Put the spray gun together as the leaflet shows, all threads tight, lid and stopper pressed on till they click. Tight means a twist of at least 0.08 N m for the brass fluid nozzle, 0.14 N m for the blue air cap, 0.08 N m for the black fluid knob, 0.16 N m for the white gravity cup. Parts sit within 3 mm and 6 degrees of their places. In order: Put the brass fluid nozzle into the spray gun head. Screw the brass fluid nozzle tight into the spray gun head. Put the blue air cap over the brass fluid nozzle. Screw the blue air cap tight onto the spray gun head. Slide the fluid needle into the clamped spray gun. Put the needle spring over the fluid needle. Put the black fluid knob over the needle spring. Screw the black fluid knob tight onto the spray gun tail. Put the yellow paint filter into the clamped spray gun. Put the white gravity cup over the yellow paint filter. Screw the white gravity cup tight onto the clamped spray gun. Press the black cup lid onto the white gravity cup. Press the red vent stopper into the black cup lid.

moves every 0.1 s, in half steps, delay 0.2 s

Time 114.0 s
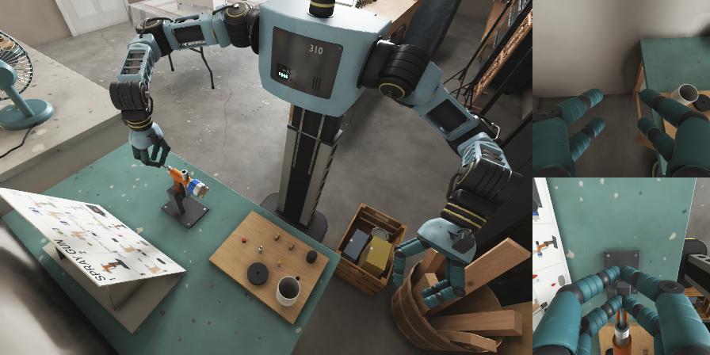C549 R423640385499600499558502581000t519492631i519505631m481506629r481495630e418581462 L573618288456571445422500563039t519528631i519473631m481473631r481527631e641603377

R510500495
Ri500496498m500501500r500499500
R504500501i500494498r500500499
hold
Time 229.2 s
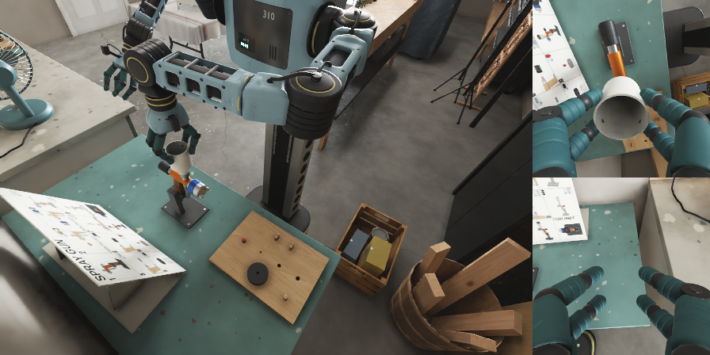C549 R373623454457571444421501562036t519474631i519526631m481526631r481474631e431543540 L449611367500600499589500545038t519527631i519473631m481472631r481528631e522559343

L504498499500590500500
hold
L504498499500514500500
hold
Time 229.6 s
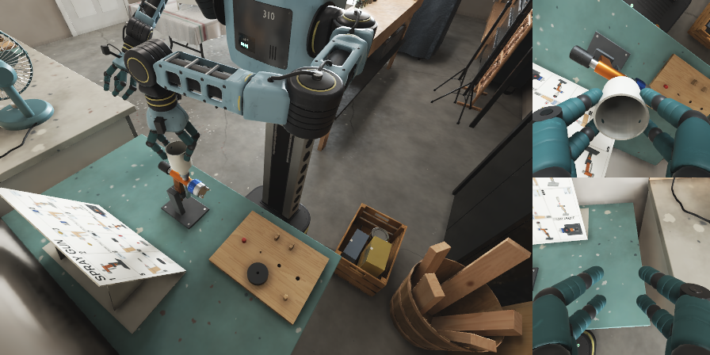C549 R373623454457571444421501562036t519474631i519526631m481526631r481474631e431543540 L449611367500600500599500487038t519527631i519473631m481472631r481528631e522559343

Lt499493498i501513497m501513497r501487497
Lt499495499i501509498m501509498r501491498
Lt500499500i500503500m500503500r500497500
Lt500501500i500499500m500499500r500501500
Lt500504500i500497500m500497500r500503500
Lt500506500i500495500m500495500r500505500
Lt500508500i500493500m500493500r500507500
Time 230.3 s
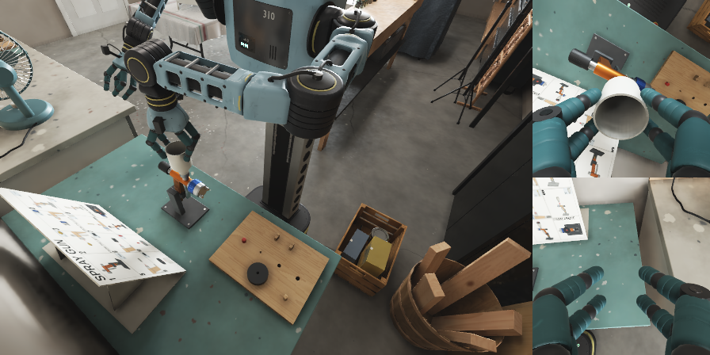C549 R373623454457571444421501562036t519474631i519526631m481526631r481474631e431543540 L449611367500600500599500486042t519529631i519471631m481470632r481530631e522559343

Lt500505500i500493500m500495500r500504500
Li500497500
L503500503500490500500m500500499
L504500501500448500500t499500500
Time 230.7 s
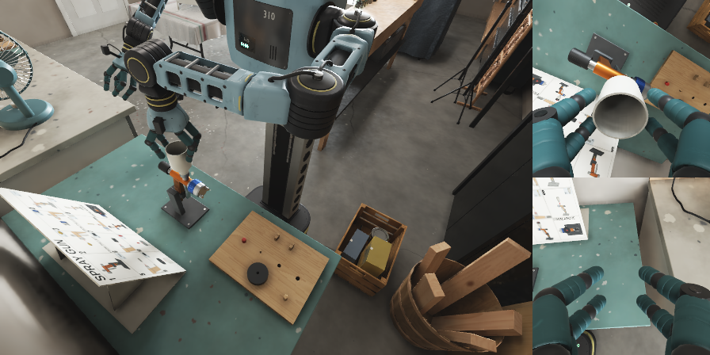C549 R373623454457571444421501562036t519474631i519526631m481526631r481474631e431543540 L449611367500600500599500487055t519535631i519464631m481464631r481535631e522559343

L504498501500402500500i500501500
L502498501500372500500
L502498501500362500500
L503500499500360500500
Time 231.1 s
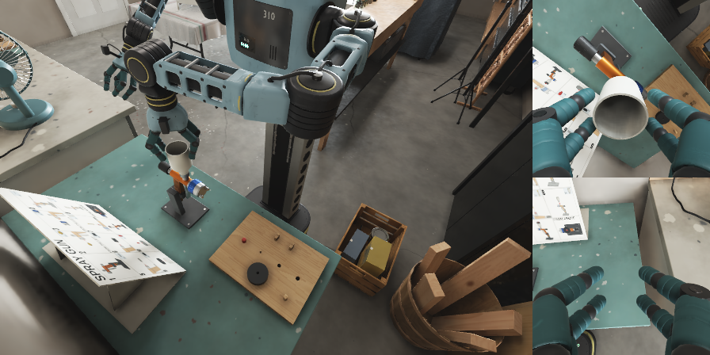C549 R373623454457571444421501562036t519474631i519526631m481526631r481474631e431543540 L449611367500600500591500542055t518535631i519465631m481465631r481535631e522559343

L504500499500358500500
L504498499500358500500
L504498499499358502500
L504498501499358502500
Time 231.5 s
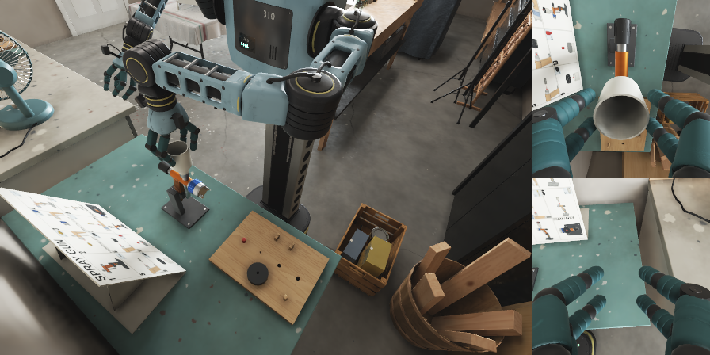C549 R373623454457571444421501562036t519474631i519526631m481526631r481474631e431543540 L449611367501600500537500593055t518535631i519465631m481465631r481535631e522560343

L504500501500358500500
L504500501500360500500
L502500501500360500500
L502498501500358500500
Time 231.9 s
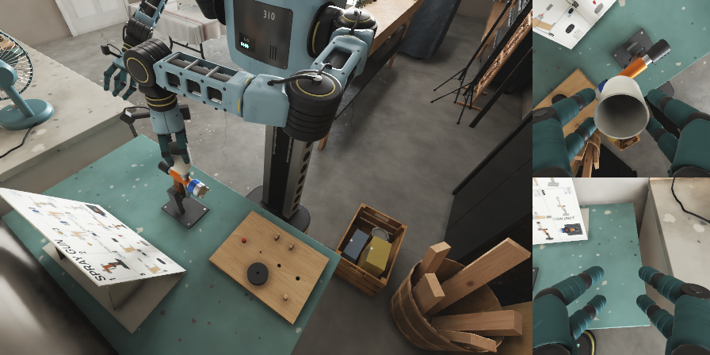C549 R373623454457571444421501562036t519474631i519526631m481526631r481474631e431543540 L449611367500600500454500589055t518535631i519465631m481465631r481535631e522561343

L502498501500358500500
L504498499500358500500
L504500499500360500500
L504500499500358500500
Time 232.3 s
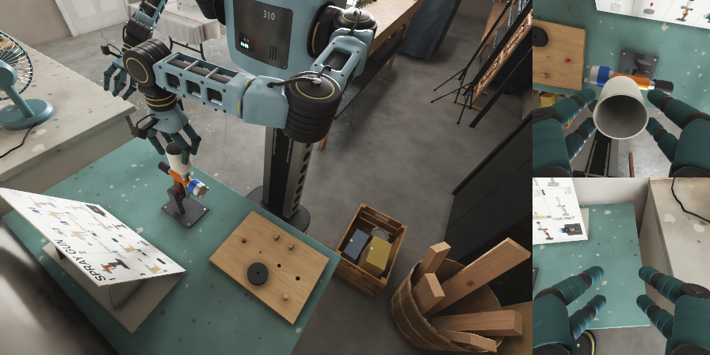C549 R373623454457571444421501562036t519474631i519526631m481526631r481474631e431543540 L449611367500600500403500523054t518535631i519465631m481465631r481535631e522562343

L504500501500358500500
L504498501500358500500
L504498501500360500500
L502498501501360498500
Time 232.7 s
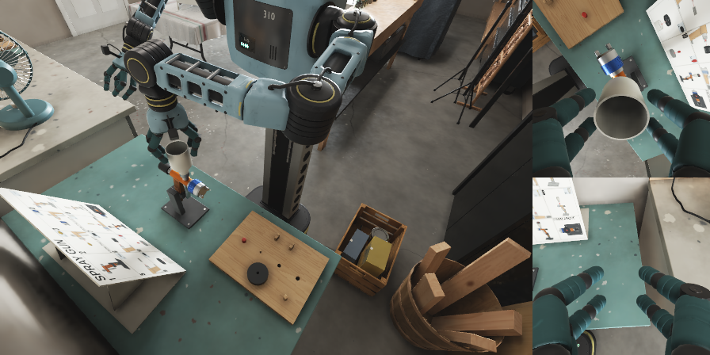C549 R373623454457571444421501562036t519474631i519526631m481526631r481474631e431543540 L449611367500600500426500433054t518535631i519465631m481465631r481535631e522563343

L502500501501370498500
L502500501500410500500
hold
hold
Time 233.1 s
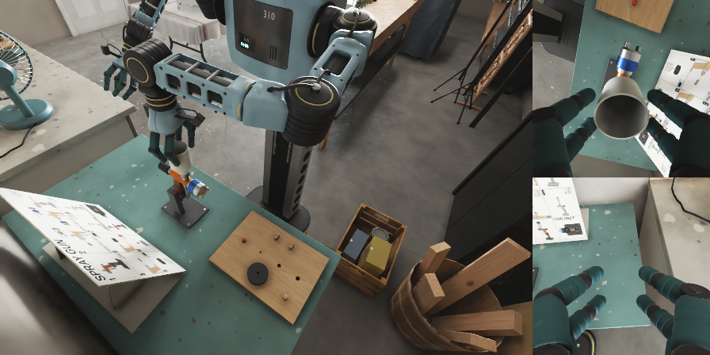C549 R373623454457571444421501562036t519474631i519526631m481526631r481474631e431543540 L449611367500600500482500402054t518535631i519465631m481465631r481535631e522564343

L504498499500498500500
hold
Lt500493500i500507500m500507501r500493500
Lt500488500i500512500m500512501r500488500
Lt500488500i500512500m500512500r500488500
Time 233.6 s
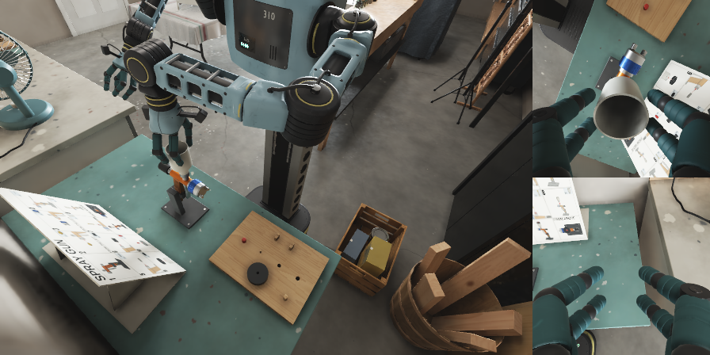C549 R373623454457571444421501562036t519474631i519526631m481526631r481474631e431543540 L449611367500600500488500401049t518532631i519467631m481468631r481532631e522564343

Lt500491500i500513500r500488500
L504500501t500498499i500506498m500506498r500495498
Lt500494497i500512496m500512496r500489496
Lt500490496i500518494m500519494r500482494
Lt500489497i500517495m500517495r500482495
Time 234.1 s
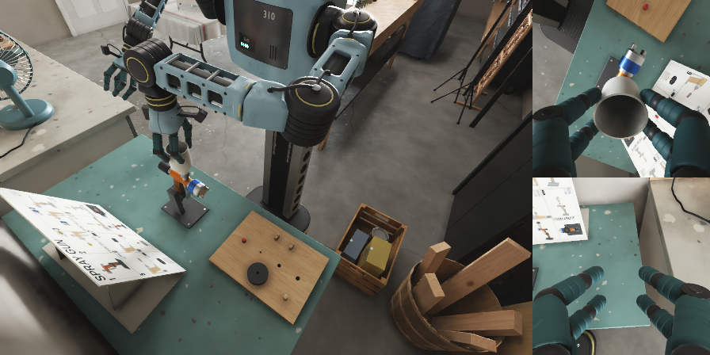C549 R373623454457571444421501562036t519474631i519526631m481526631r481474631e431543540 L449611367500600500488500401040t518528631i519471632m481471632r481529632e522564343

L504498499500510500500
L504498499500548500500
L504498499500588500500
L504498501500616500500
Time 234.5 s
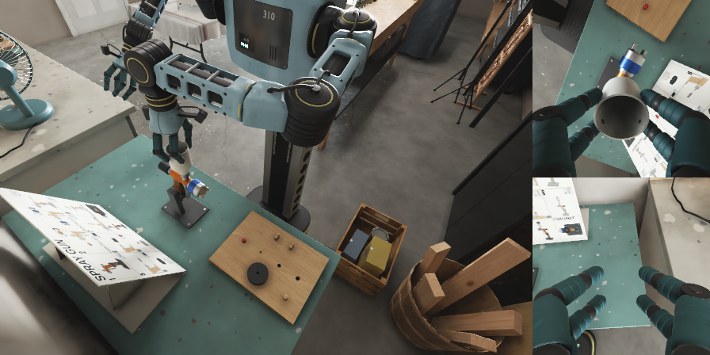C549 R373623454457571444421501562036t519474631i519526631m481526631r481474631e431543540 L449611367500600500484500401038t519527630i519473631m481473631r481528631e522564343

L504498501500628500500
L504498501500630500500
L504498501500630500500
L504498501500630500500
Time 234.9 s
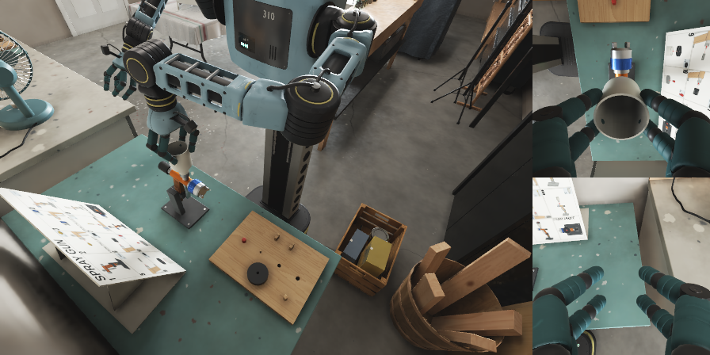C549 R373623454457571444421501562036t519474631i519526631m481526631r481474631e431543540 L449611367500600500425500433038t519527630i519473631m481473631r481528631e522563343

L504498501500630500500
L504498499502630501500
L504498499502630501500
L504498501499630502500
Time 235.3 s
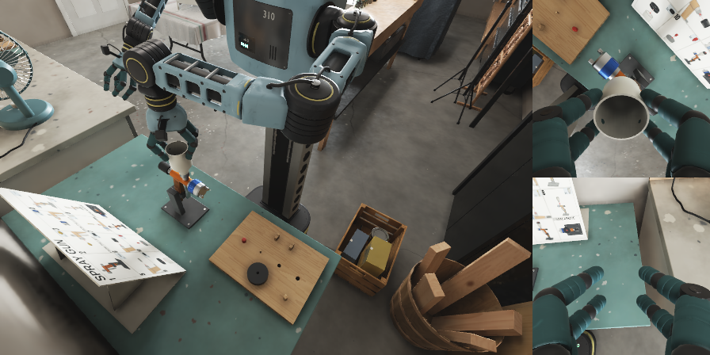C549 R373623454457571444421501562036t519474631i519526631m481526631r481474631e431543540 L449611367501600500400501506038t519527630i519473631m481473631r481528631e522562343

L504498501499630502500
L504498501499630502500
L504498501500630500500
L504498501500630500500
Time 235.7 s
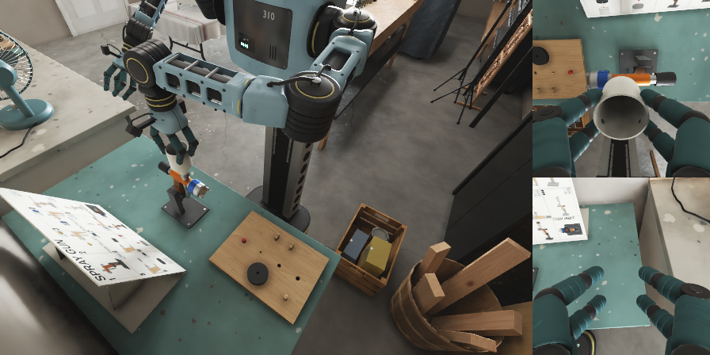C549 R373623454457571444421501562036t519474631i519526631m481526631r481474631e431543540 L449611367500600500434500575038t519527630i519473631m481473631r481528631e522561343

L504498501500624500500
L504498499500602500500
L504498499500576500500
L504498499500558500500
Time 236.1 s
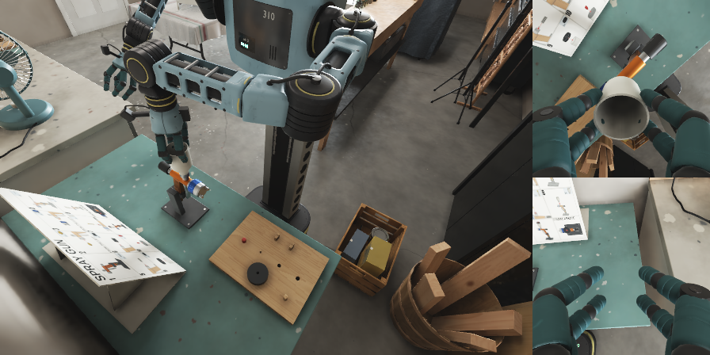C549 R373623454457571444421501562036t519474631i519526631m481526631r481474631e431543540 L449611367500600500505500600038t519527630i519473631m481473631r481528631e522560343

L504498501500552500500
L504498501500552500500
L504498501500552500500
L504498501500552500500
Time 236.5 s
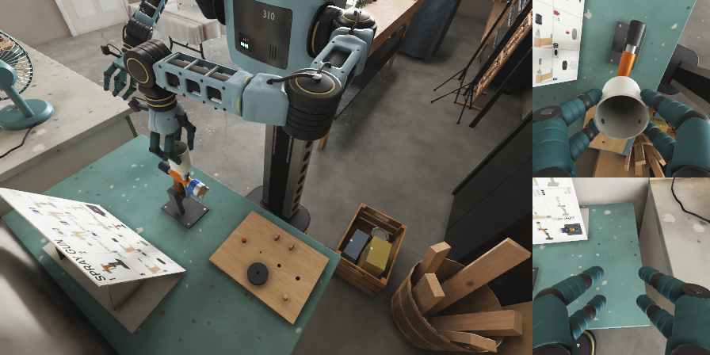C549 R373623454457571444421501562036t519474631i519526631m481526631r481474631e431543540 L449611367500600500545500590038t519527630i519472631m481473631r481528631e522560343

L504498501500550500500
L504498501500540500500
L504498501500500500500
hold
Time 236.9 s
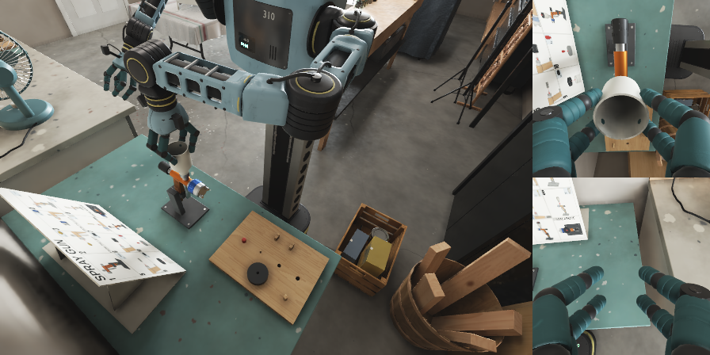C549 R373623454457571444421501562036t519474631i519526631m481526631r481474631e431543540 L449611367500600500566500575037t520526630i519473631m481473631r481527631e522560343

hold
hold
hold
hold
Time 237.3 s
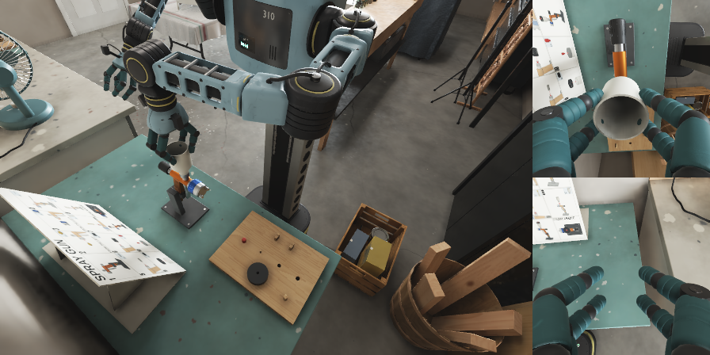C549 R373623454457571444421501562036t519474631i519526631m481526631r481474631e431543540 L449611367500600500564500577036t520526630i519474631m481472631r481527631e522560343

L504498499500508500500
L504498499500514500500t499492498i501515496m501517496r501484495
L504498499500518500500i501515496m501517496r501484495
L504498499500518500500i501515496m501517496r501484495
L504498499499518502500t498492498i502515496m502516496r502483495
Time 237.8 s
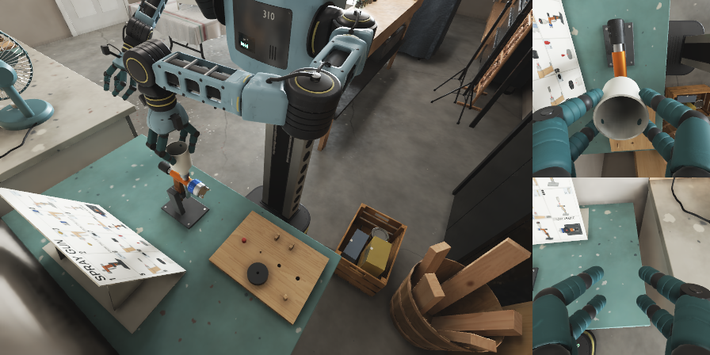C549 R373623454457571444421501562036t519474631i519526631m481526631r481474631e431543540 L449611367501600499567500574036t520526630i519474631m481472631r481527631e522560343

L504498499500496500500i502515496m502516496r502483495
Li502515496m502516496r502483495
Li502515496m502516496r502483495
Li502514496m502516496r502483496
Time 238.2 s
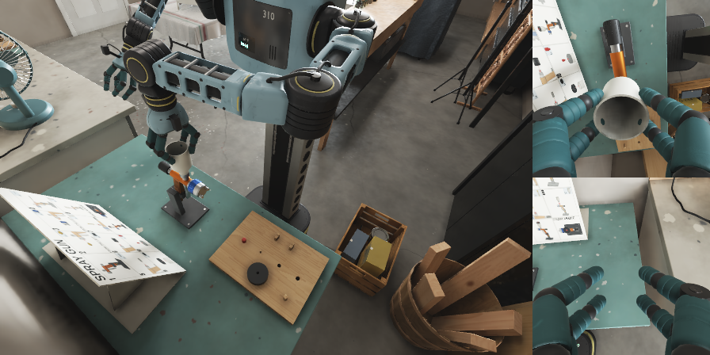C549 R373623454457571444421501562036t519474631i519526631m481526631r481474631e431543540 L449611367500600499569500572036t520526630i519474631m481473631r481527631e522560343

Li502514496m502516496r502483496
Lt499495499i501508498m501509498r501491498
Lt500499500i500501500m500501500r500499500
Lt500502500i500498500m500498500r500502500
Lt500504500i500496500m500496500r500504500
Lt499510500i500490500m500491500r500509500
Lt499515501i500484500m500486500r500515500
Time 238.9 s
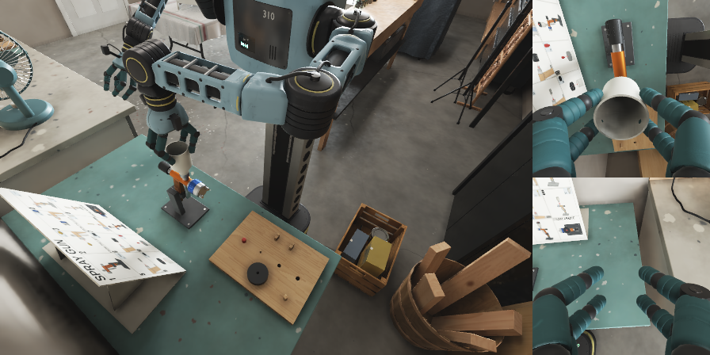C549 R373623454457571444421501562036t519474631i519526631m481526631r481474631e431543540 L449611367501600499569500573041t520528630i519472631m481470631r481530631e522559343

Lt499511501i500487500m500490500r500510500
Li500493500m500495500
Li500499500
hold
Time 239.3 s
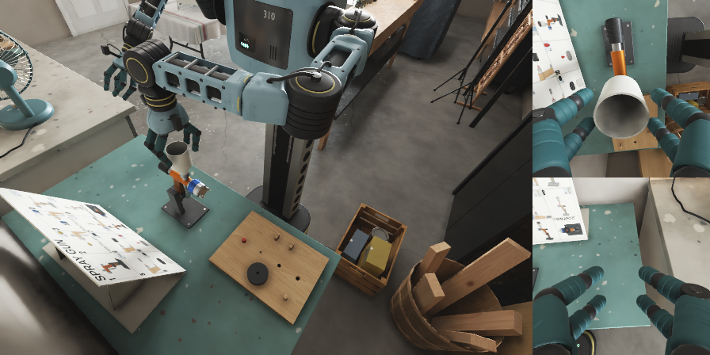C549 R373623454457571444421501562036t519474631i519526631m481526631r481474631e431543540 L449611367501600500569500573067t519541631i519458631m481459631r481541631e522559343

L504490501
L504472501
L513464492500496500500
L533472471500490500500
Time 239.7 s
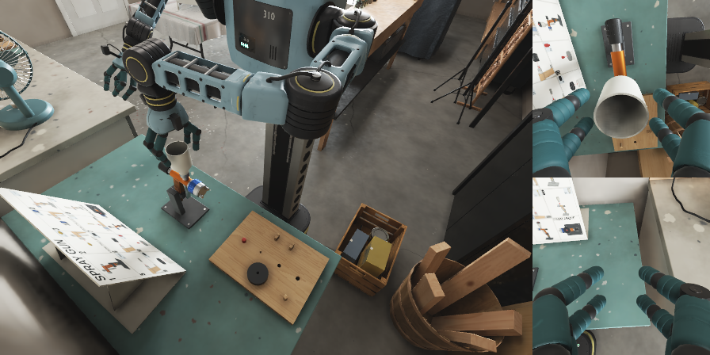C549 R373623454457571444421501562036t519474631i519526631m481526631r481474631e431543540 L449609367501600499569500573067t519541631i519459631m481459631r481541631e522559343

L558498448500484500500
L580532425500478500500
L594560415500474500500
L597578410500472500500
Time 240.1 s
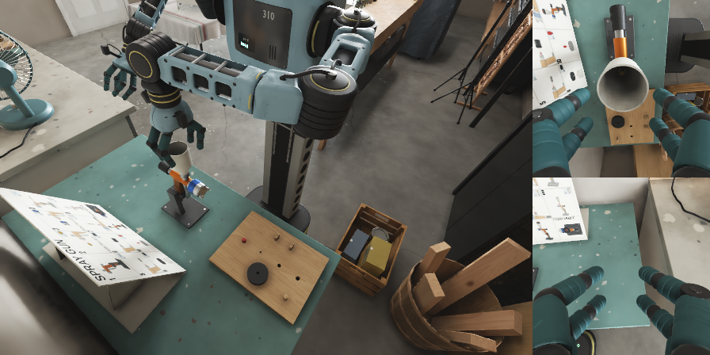C549 R373623454457571444421501562036t519474631i519526631m481526631r481474631e431543540 L457608359500600499562500578067t519541631i519459631m481459631r481541631e531558339

L596588414500472500500
L590594418500470500500
L587602422500470500500
L582608426500470500500
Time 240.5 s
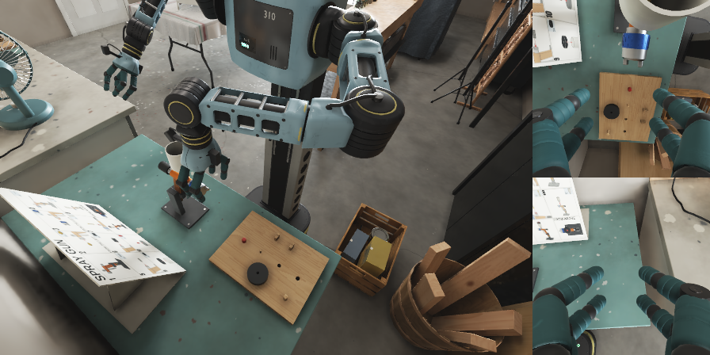C549 R374623454457571444421501562036t519474631i519526631m481526631r481474631e431543540 L473623344500600500548500588067t519542631i519459631m481459631r481541631e549564336

L578614429498472499500
L575618432498472499500
L575620434498472499500
L573620434499472502500
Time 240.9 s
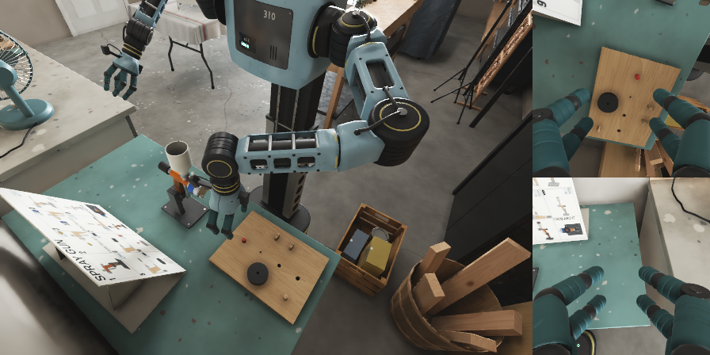C549 R374623454457571444421501562036t519474631i519526631m481526631r481474631e431543540 L488645330500600500530500596067t519542631i519459631m481459631r481541631e561570338

L569616439499472502500
L561608444497476501500
L547592459497482501500
L527572475497488501500
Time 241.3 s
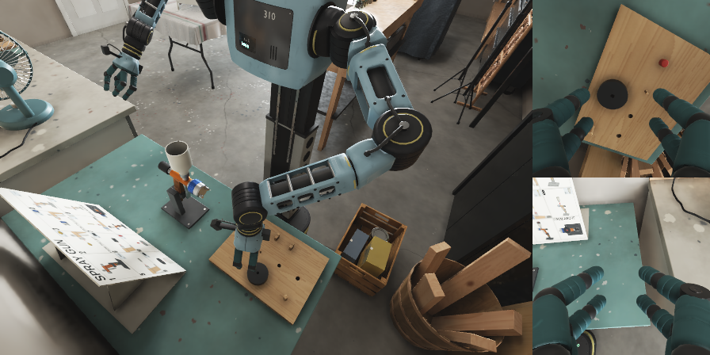C549 R374623454457571444421501562036t519474631i519526631m481526631r481474631e431543540 L499664320500600501515499599067t519542631i519459631m481459631r481541631e565576340

L512550489
hold
hold
hold
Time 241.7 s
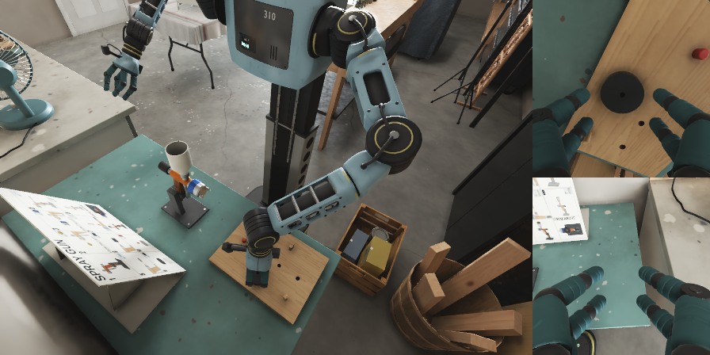C549 R373623454457571444421501562036t519474631i519526631m481526631r481474631e431543540 L502674317500600500510500599067t519542631i519459631m481459631r481541631e564580341

L501500503
hold
hold
hold
L499498502
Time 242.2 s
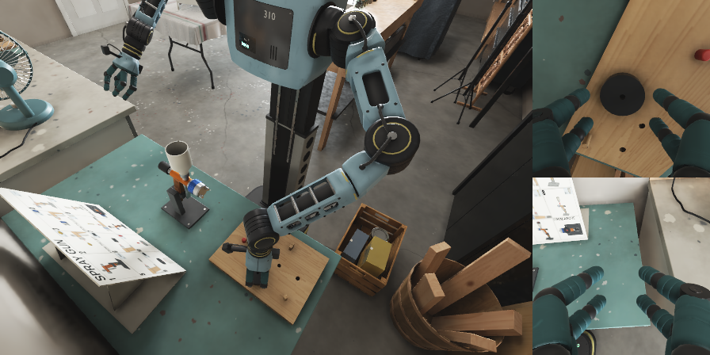C549 R373623454457571444421501562036t519474631i519526631m481526631r481474631e431543540 L502674317500600500510500599067t519542631i519459631m481459631r481541631e564580341

hold
hold
L500500500
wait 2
L501512503
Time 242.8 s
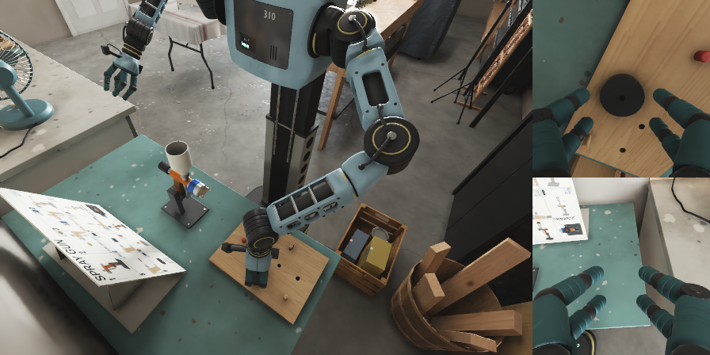C549 R373623454457571444421501562036t519474631i519526631m481526631r481474631e431543540 L502674317500600500510500599067t519542631i519459631m481459631r481541631e564580341

L503524503
L503532503
L501532503
L501532503
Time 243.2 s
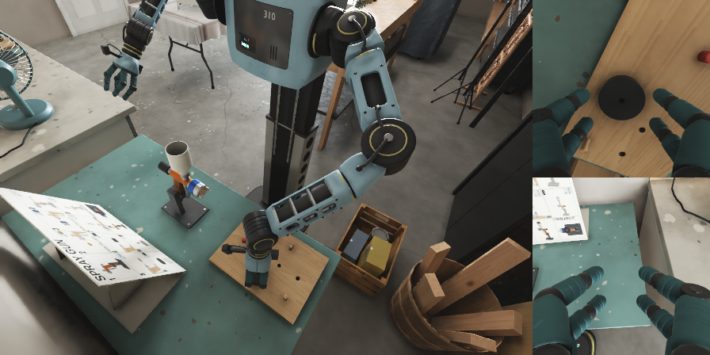C549 R373623454457571444421501562036t519474631i519526631m481526631r481474631e431543540 L502678317500600500510500599067t519542631i519459631m481459631r481541631e562582341

L501528503
L502518501
hold
hold
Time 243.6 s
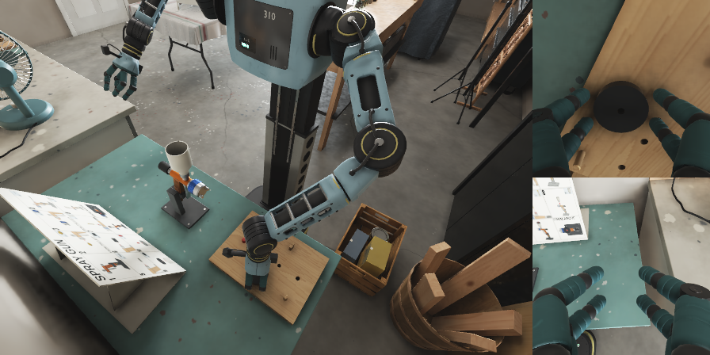C549 R373623454457571444421501562036t519474631i519526631m481526631r481474631e431543540 L502683317500600500510500599067t519542631i519459631m481459631r481541631e560584342

hold
Lt500495500i500506500m500506500r500494500
Lt500489500i500512500m500512500r500488500
Lt500489500i500512500m500512500r500488500
Lt500488500i500512500m500512500r500488500
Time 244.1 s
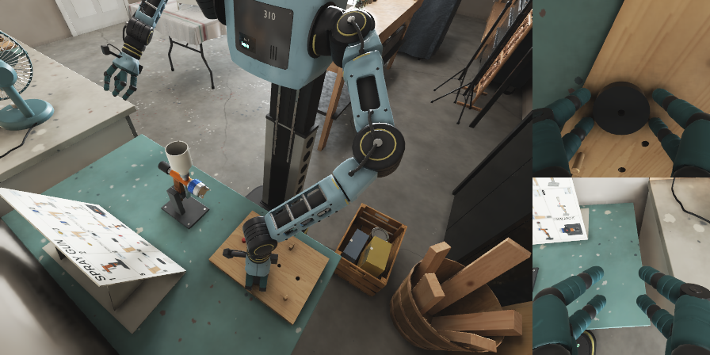C549 R373623454457571444421501562036t519474631i519526631m481526631r481474631e431543540 L502683317500600500510500599058t519537632i519463631m481463631r481537631e560585342

Lt500498499i500503499m500504499r500497499
Lt500493498i500512497m500513497r500488497
Lt500487496i500521494m500522494r500479494
Lt500485496i500523493m500524493r500477493
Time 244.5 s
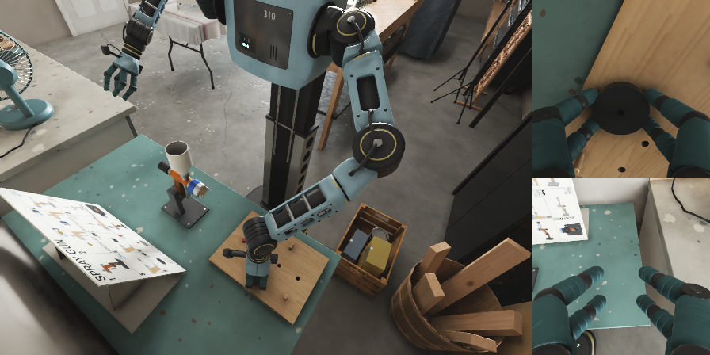C549 R373623454457571444421501562036t519474631i519526631m481526631r481474631e431543540 L502683317500600500510500599048t519532631i519468631m481468631r481532631e560585342

L501496503m500522494r500477494
L501482503i500522494
L501462503
L499444502500502500500
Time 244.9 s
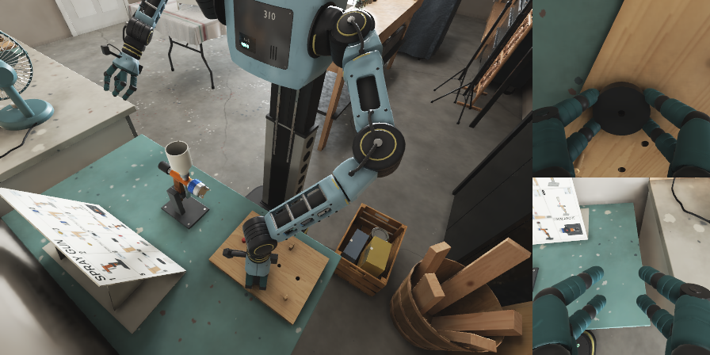C549 R373623454457571444421501562036t519474631i519526631m481526631r481474631e431543540 L502682317500600500510500599044t520530630i519470631m481470631r481531631e561584342

L494430506502508501500e516466489
L487410513502516501500e519456487
L480388521500526500500
L474370527500532500500
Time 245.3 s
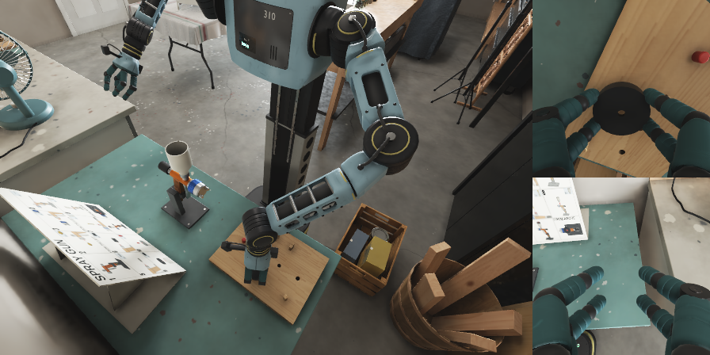C549 R374623454457571444421501562036t519474631i519526631m481526631r481474631e431543540 L500668319499600500516500599044t520530630i519470631m481470631r481531631e564578340

L471358530501536498500
L471352530503538499500
L468350532503540499500
L465352537503540499500
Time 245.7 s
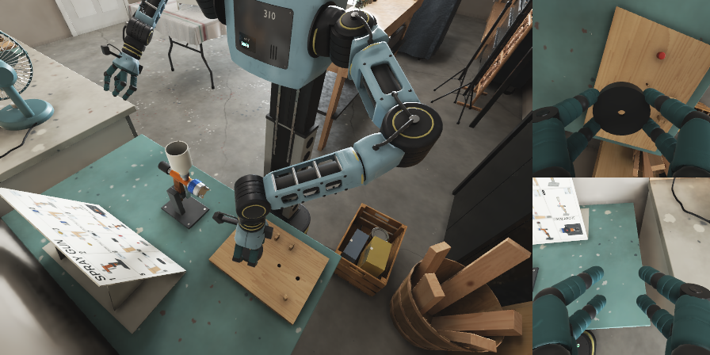C549 R373623454457571444421501562036t519474631i519526631m481526631r481474631e431543540 L495644324499600499537501593044t520530630i519470631m481470631r481531631e568570339

L458356545503542499500
L446366556501542498500
L431378568501542498500
L418396580501542498500e415466489
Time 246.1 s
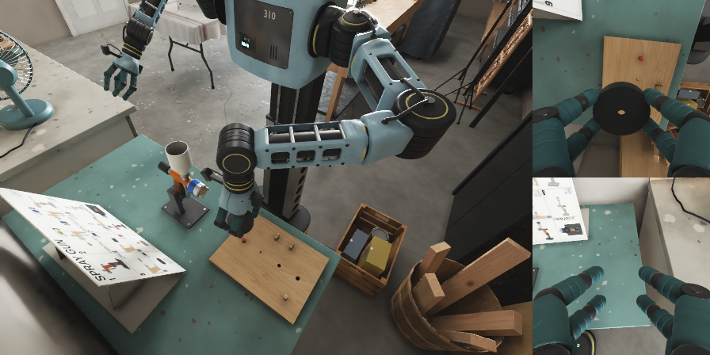C549 R374623454457571444421501562036t519474631i519526631m481526631r481474631e431543540 L488622330499600500556501583044t520530630i519470631m481470631r481531631e565563337

L409414590503542499500e399466494
L403428596503542499500
L399440601502540501500
L398448603500538500500
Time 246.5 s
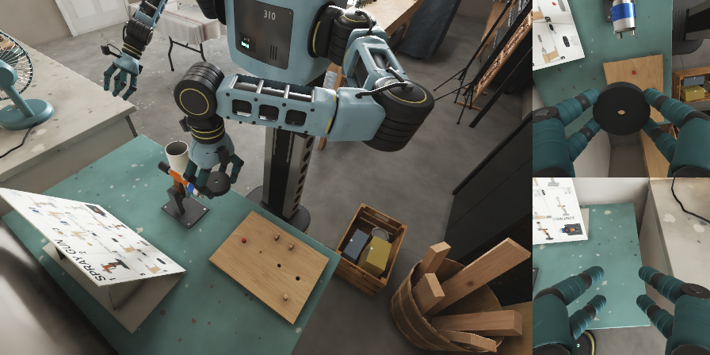C549 R373623454457571444421501562036t519474631i519526631m481526631r481474631e431543540 L473606344500600500575500566044t520530630i519470631m481470631r481531631e549557336

L401458600499536502500
L415478585499532502500
L433500568501526503500
L460520544501516503500
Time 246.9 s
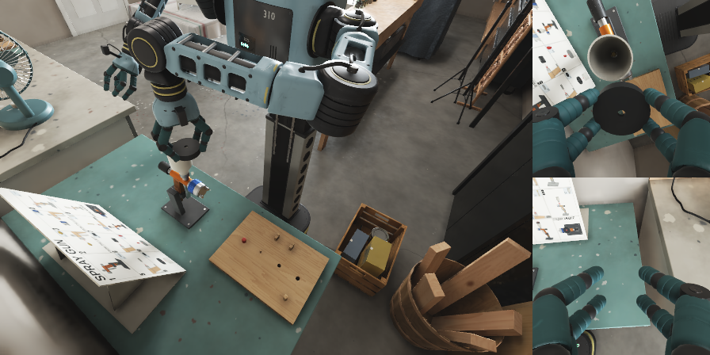C549 R373623454457571444421501562036t519474631i519526631m481526631r481474631e431543540 L455598362501600500588500548044t520530630i519470631m481470631r481531631e528553340

L482532521
L498528506
hold
hold
